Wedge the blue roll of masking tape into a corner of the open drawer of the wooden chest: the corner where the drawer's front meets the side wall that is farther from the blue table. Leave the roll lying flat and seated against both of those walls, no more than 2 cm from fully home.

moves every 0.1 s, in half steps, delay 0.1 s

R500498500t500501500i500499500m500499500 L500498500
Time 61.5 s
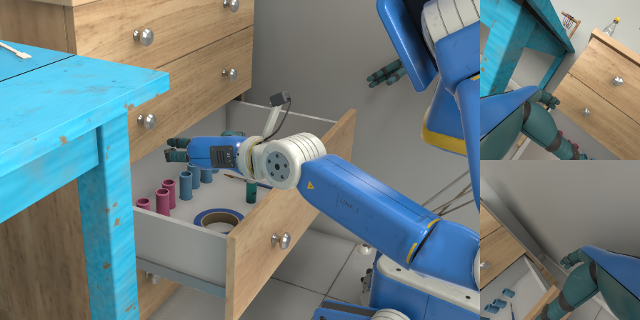C526 R590613599416546472485530594096t515488623i521606624m504606625e697597535 L488602476487528595598489517096t515512623i521394624m504394625e581596380

Rt500512501i500488501m500488500 L505498489
Rt500511501i500487501 L514498473
Rt500515501i500487501m500488500 L527498450
Rt500512500i500488500m500488500 L538498429
Rt500513500i500489500m500488500 L540498428
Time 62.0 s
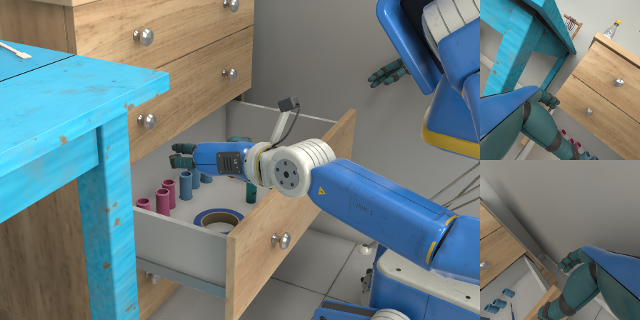C526 R590613599416546472485530594072t515504625i521589626m504592625e697597535 L493602467487528595598489517096t515512623i521394624m504394625e587584372

Rt500512500i500490500m500488500 L529496443
Rt500512500i500489500m500488500 L518498466
Rt500510500i500488500m500488500 L507498486
Rt500499500i500499500m500499500 L502498497
Rt501512498i500492498m500495499
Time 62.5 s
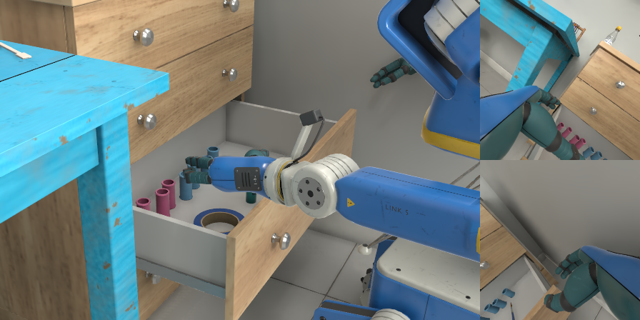C526 R590613599416546472485530594040t515519624i521573626m504574625e697597535 L498602459487528595598489517096t515512623i521394624m504394625e591572366

Rt500503500i500497500m500496500
Ri500496500m500495500
Rt500507499i500495499m500497499
Rt502524494i499484496m500492498
R500496500t500499500i500501500m500499500
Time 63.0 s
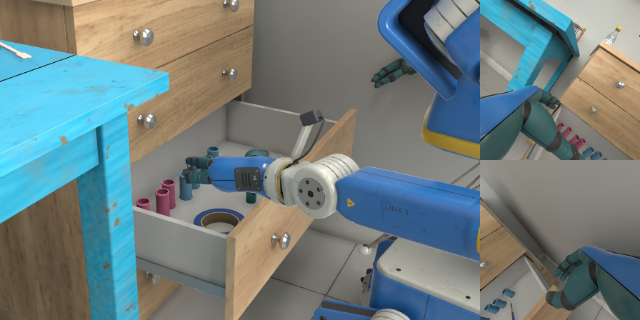C526 R590613599416546472485530594022t516530623i521565624m504569624e697597535 L498602459487528595598489517096t515512623i521394624m504394625e591572366

Rt499493501m500501501
R500498500m500504501
hold
hold
B500501500
B498507500
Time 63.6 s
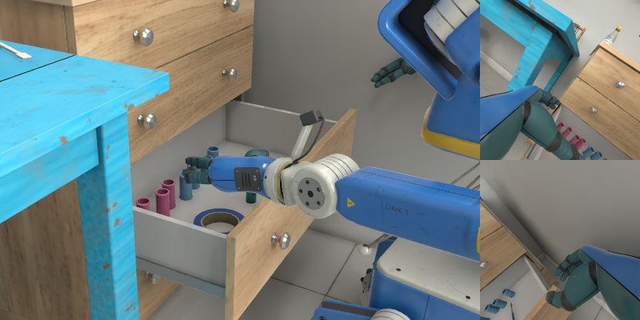C526 R590613599416546472485530594032t515523624i521570625m504571625e697597535 L498602459487528595598489517096t515512623i521394624m504394625e591572365

B494517500
B489529500
B485539500
B482547500
B480553500
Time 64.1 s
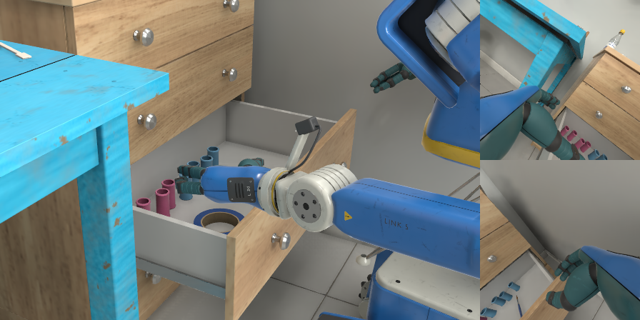C526 R586613584416546472485530594033t515523624i521570625m504571625e692597517 L494601444487528595598489517096t515512623i521394624m504394625e586572348

B478558499
B477560499
B478560500
B479557500
B480553500
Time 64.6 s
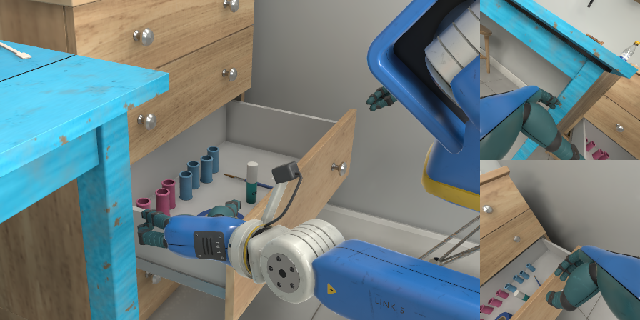C526 R577613551416547473485530594033t515523624i521570625m504571625e683597484 L484602411487528595598489517096t515512623i521394624m504394625e576572315

B482547500
B485539500
B489529500
B493519500
hold
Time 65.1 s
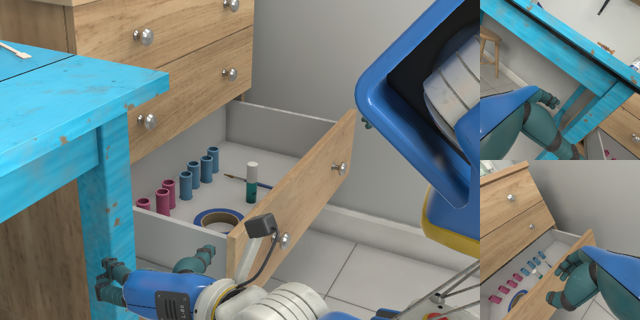C526 R571613529416547473486529595033t515523624i521570625m504571625e678597464 L478602389487527595598489517096t515512623i521394624m504394625e571572295

hold
hold
hold
hold
hold
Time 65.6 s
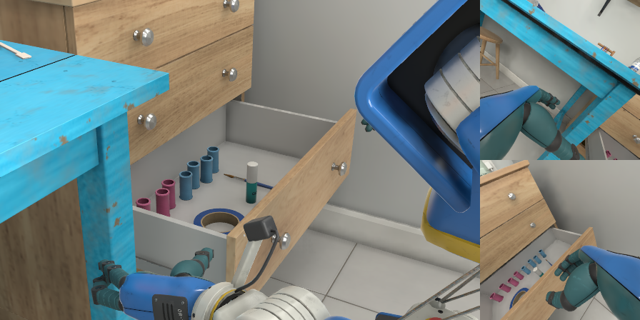C526 R571613528416546472486530594033t515523624i521570625m504571625e678597464 L478601389487528595598489517096t515512623i521394624m504394625e571572295

hold
hold
R468492500497500491500
R437484500492500480500
R408480500489500470500
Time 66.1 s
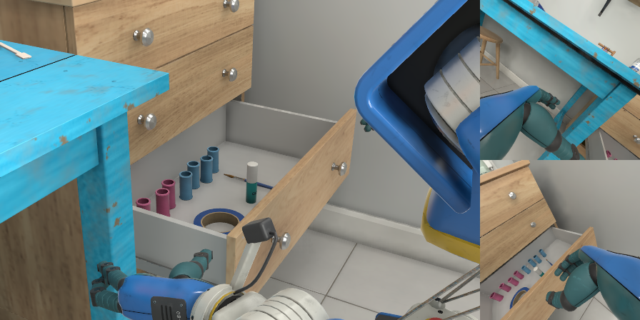C526 R567612528418549471487532594033t515523624i521570625m504571625e672601471 L478602388487528595598489517096t515512623i521394624m504394625e571572295

R395482498489502466500
R388486494491506463500
R387492488494508462500
R388502479498510464500
R388510472501514467500
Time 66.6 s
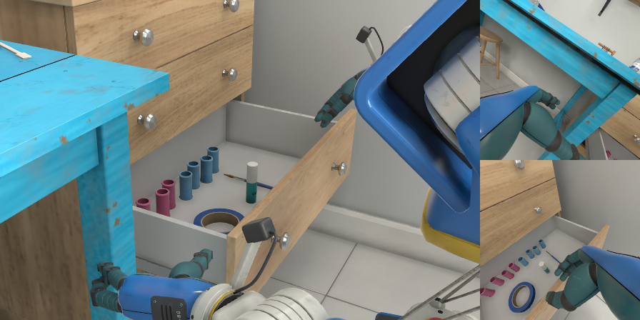C526 R540611526435570470502541591033t515523624i521570625m504571625e638607502 L478602389487528595598489517096t515512623i521394624m504394625e571572295

R394522464504516469500
R397530459510518471500
R399534456514516473500
R401536457517516475500
R400540459520514477500e376482483
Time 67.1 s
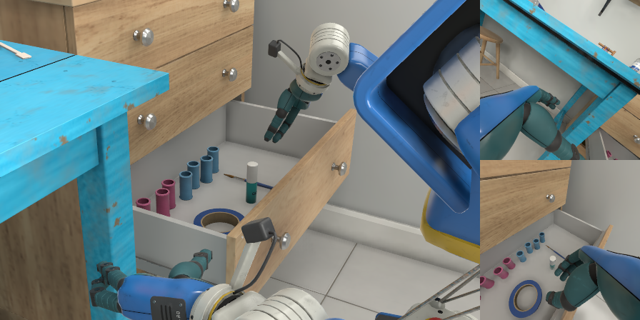C526 R513619517452587484526531592033t515523624i521571625m504571625e601606506 L478602388487528595598489517096t515512623i521394624m504394625e571572295

R404546459521512480500e387478474
R413558460520514482500e397480459
R430568464516520487500e413486446
R450574471513524492500e433494445
R468574476509524494500
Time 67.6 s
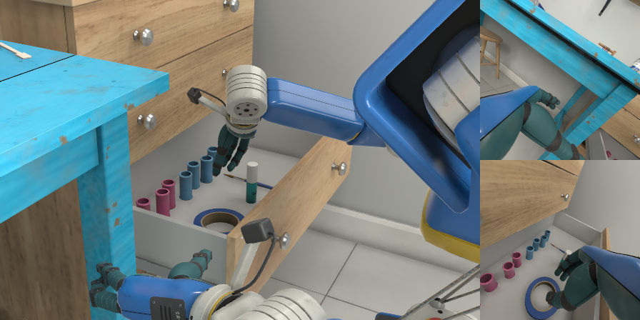C526 R492634508467594505543510590033t515523624i521571625m504571625e576602495 L478602388487528595598489517096t515512623i521394624m504394625e571572295

R481568482504522498500
R490558486503520499500
R497542491500516500500
R500528493500512500500
R501514496
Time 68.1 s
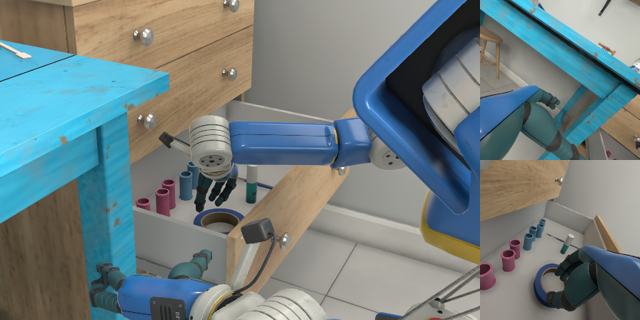C526 R488650505471595514559506581033t515523624i521571625m504571625e569601486 L478602388487528595598489517096t515512623i521394624m504394625e571572295

R501504498
hold
hold
hold
R500522500499502502500
R499548502499504502500
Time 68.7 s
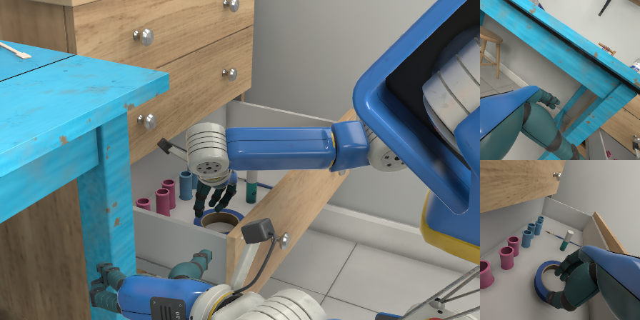C526 R488651504471595515560506580033t515523624i521571625m504571625e569601485 L478602388487528595598489517096t515512623i521394624m504394625e571572295

R502558501
R502554501500502500500t500504500i500496500m500496500
R500546500
R500534500t500504500i500496500m500496500e488490499
R500516500t500504500i500496500m500495500e493490510
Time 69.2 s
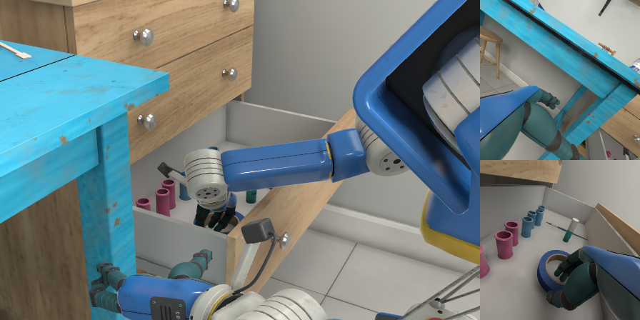C526 R488666505472595515562506578026t515526624i521567625m504567625e566601481 L478602388487528595598489517096t515512623i521394624m504394625e571572295

Ri500496500e496492509
Rt500503500i500496500m500496500
Rt500503500i500496500m500496500
Rt500503500i500496500m500496500
Rt500503500i500496500m500496500
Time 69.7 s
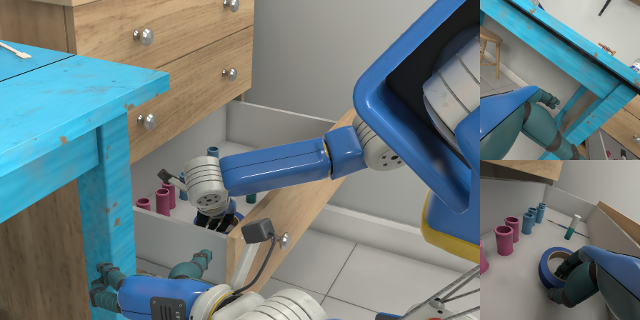C526 R488667505471595515562506579017t515530624i521562625m504562625e566600482 L478602388487528595598489517096t515512623i521394624m504394625e571572295

Rt500499500i500495500m500501500
Ri500495500
Rt501509498i500495498m500497499
Rt502520494i499491496m500494498
Rt502518495i499493497
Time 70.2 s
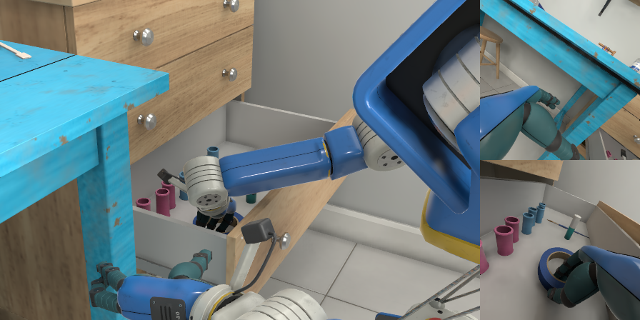C526 R487667505471595515562506578014t515530624i521558625m504561625e566600482 L478602388487528595598489517096t515512623i521394624m504394625e571572295

Rt501513496i499494498m500496499
R502492501t502515496i500492497
R502482501t502517494i500490496m500494498
R502468501
R500456500t502518494i499488495m500493497
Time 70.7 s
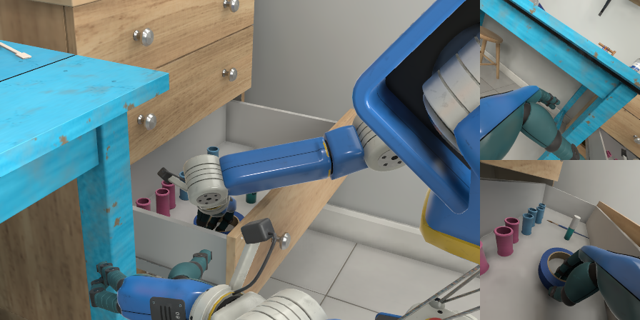C526 R488665505472595515562506578012t515533624i521559625m504560625e567600483 L478602388487528595598489517096t515512623i521394624m504394625e571572295

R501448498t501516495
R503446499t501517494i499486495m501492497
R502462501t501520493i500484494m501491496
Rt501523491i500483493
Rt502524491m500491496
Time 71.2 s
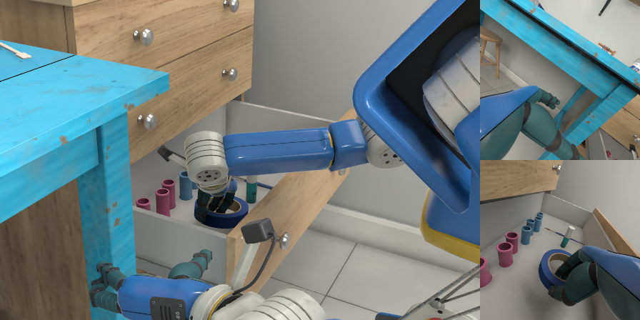C526 R488655505471595515562507579011t516533624i521559625m505560625e568600486 L478602388487528595598489517096t515512623i521394624m504394625e571572295

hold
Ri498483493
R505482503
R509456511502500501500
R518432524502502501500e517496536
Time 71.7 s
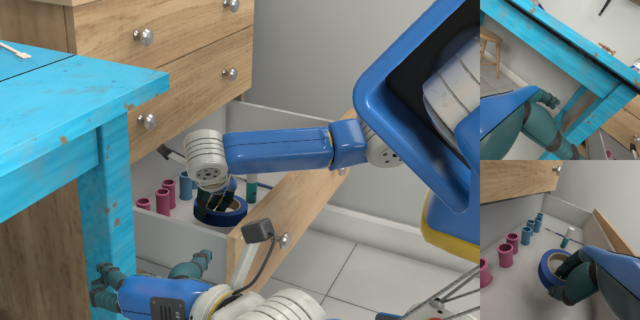C526 R488653505471595515562506578011t515533624i520559625m504560625e569600487 L478602388487528595598489517096t515512623i521394624m504394625e571572295

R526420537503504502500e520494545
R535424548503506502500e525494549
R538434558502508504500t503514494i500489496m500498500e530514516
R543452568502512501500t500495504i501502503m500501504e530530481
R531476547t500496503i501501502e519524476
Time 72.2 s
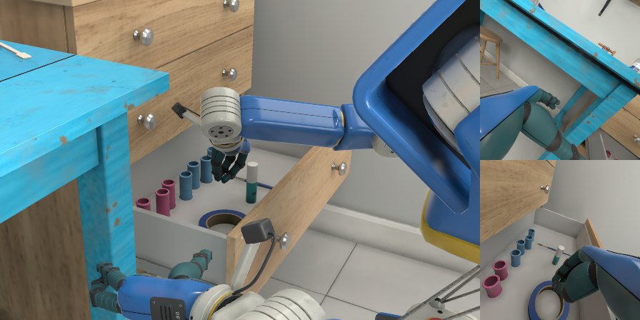C526 R495635517469593518565507576000t515544621i521552624m504552622e576602493 L478602388487528595598489517096t515512623i521394624m504394625e571572295

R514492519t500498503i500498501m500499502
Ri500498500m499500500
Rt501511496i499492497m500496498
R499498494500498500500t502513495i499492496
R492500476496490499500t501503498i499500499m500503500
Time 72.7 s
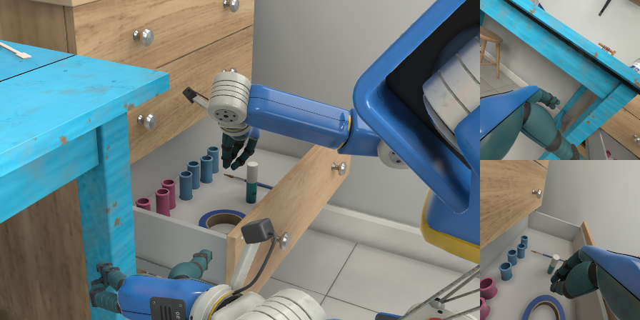C526 R498633521471594519567506574000t515543624i521551625m504551625e576603492 L478602388487528595598489517096t515512623i521394624m504394625e571572295

R484506453491480499500t501488501i500513501m500513501
R479522435489474498500t501480501i501519500m500519501
R480538433492472497500i500517500
R483552447494478498500t500488500m500509500
R489558463494484498500
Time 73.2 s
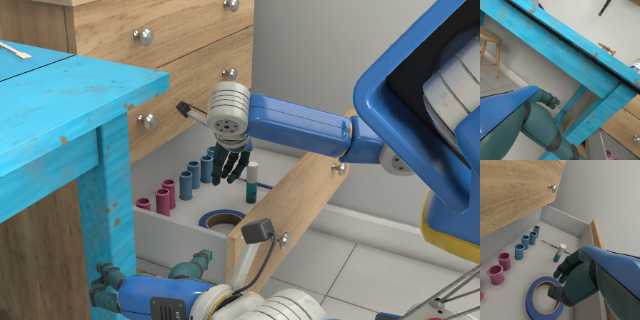C526 R494639507470595508552509585028t515526624i521569625m504569625e577606487 L478602388487528595598489517096t515512623i521394624m504394625e571572295

R495556479496492499500
R498548489497494501500m500501500e506506495
R501536496e503502499
R502524501
R500510500
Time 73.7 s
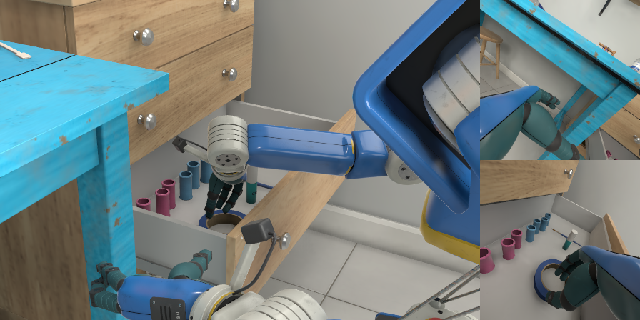C526 R492652503470595503547511588033t515523624i521571625m504571625e578607485 L478602388487528595598489517096t515512623i521394624m504394625e571572295

hold
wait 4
R502496501
hold
hold
R503518499
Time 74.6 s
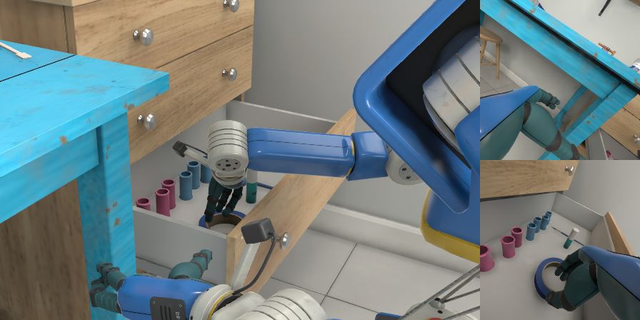C526 R492653503470595503547512588033t515523624i521571625m504571625e578607485 L478602388487528595598489517096t515512623i521394624m504394625e571572295

R501540498
R501552498
R501548498t500504500i500496500m500495500
R503540499
R500528500i500496500m500495500
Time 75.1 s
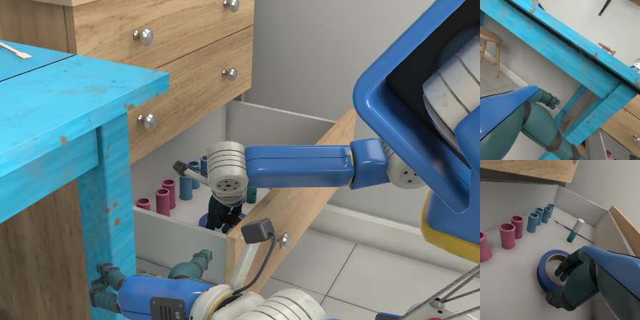C526 R492665503470595503547511588028t515525624i521568625m504568625e578608482 L478602388487528595598489517096t515512623i521394624m504394625e571572295

R500516500t500503500i500496500m500495500
Rt500503500i500496500m500495500
Ri500496500m500495500
Rt499503500i500496500m500495500
Rt499503500i500496500m500495500
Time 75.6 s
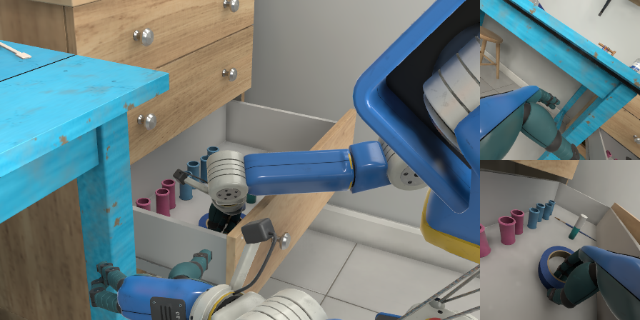C526 R492667503470595503547512588018t516529624i521563625m504561625e577608481 L478602388487528595598489517096t515512623i521394624m504394625e571572295

Rt500499500i500496500m500501500
Ri500496500m500501500
Rt500499500i500496500
Ri500495500
Rt500502500i500499500m500499500
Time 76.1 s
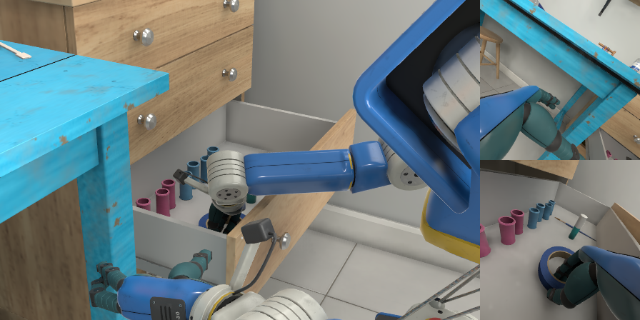C526 R492667503470595503547512588017t515527624i521558626m504561625e577608481 L478602388487528595598489517096t515512623i521394624m504394625e571572295

Rt501512498i500495498m500496499
Rt502522493i499490495m500493497
R500492500t502527490i499485493m500492496
R502482501t502525491
R502468501i500483493m501491496
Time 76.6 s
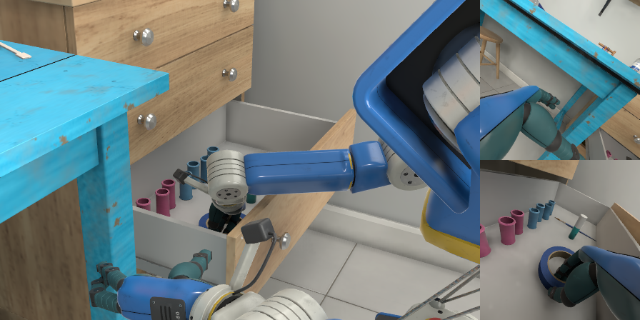C526 R492666503470595503547512588012t515531624i520557625m504560625e577608482 L478602388487528595598489517096t515512623i521394624m504394625e571572295

R502456501
R500446500i499483493
R500444500t502524491m500490496e497494515
R500462500
hold
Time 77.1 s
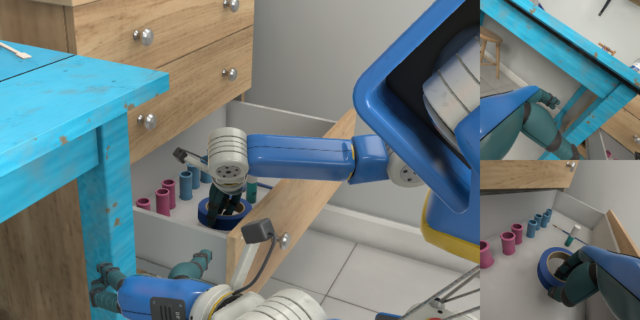C526 R492655503470595503547512588012t515531624i520557625m504559625e578607484 L478602388487528595598489517096t515512623i521394624m504394625e571572295

hold
hold
hold
R507470507502502501500
R513442516
R519422530502504501500
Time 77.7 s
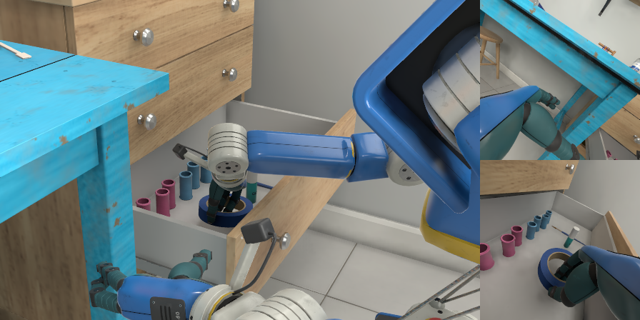C526 R493651504470595504548511587012t515531624i520557625m504559625e579607486 L478602388487528595598489517096t515512623i521394624m504394625e571572295

R526416544502506501500
R534424560501510503500
R541440571502514504500e521492543
R544462581503518502500e524492543
R547480590502520501500e525494539
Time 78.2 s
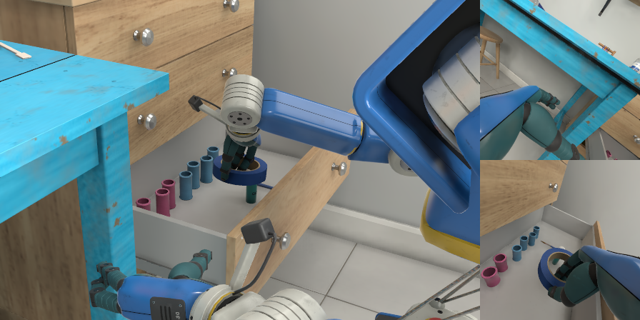C526 R501634518468594508554512583012t515531624i520557625m504559625e583606495 L478602388487528595598489517096t515512623i521394624m504394625e571572295

R549494591502522501500e526496530
R548500593502524501500e524494529
R546502592502526501500e520492528
R546502592502526501500e514490529
R545502591500526500500e508486527
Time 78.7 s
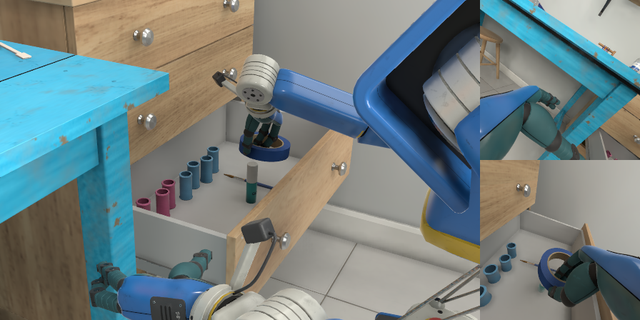C526 R513633542470594515571512570012t515531624i520557625m504559625e589604503 L478602388487528595598489517096t515512623i521394624m504394625e571572295

R544502595500528500500e502482526
R542506594500530500500e496478527
R542510591499530497500e491476528
R543516590498532499500e486472527
R542528587498530499500
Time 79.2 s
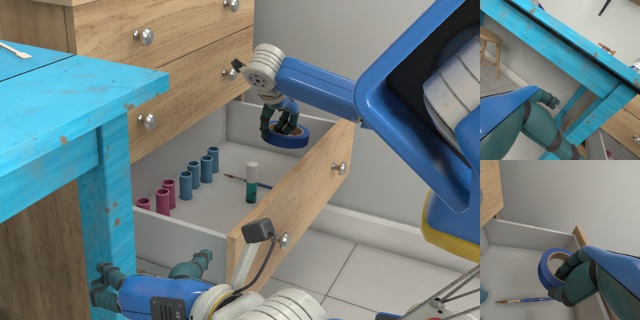C526 R524636567475595521586512549012t515532624i520557625m504559625e588598510 L478602388487528595598489517096t515512623i521394624m504394625e571572295

R538548576498528499500
R531566557498522499500
R522578535500516500500
R516580518500510500500
R513574509500506500500
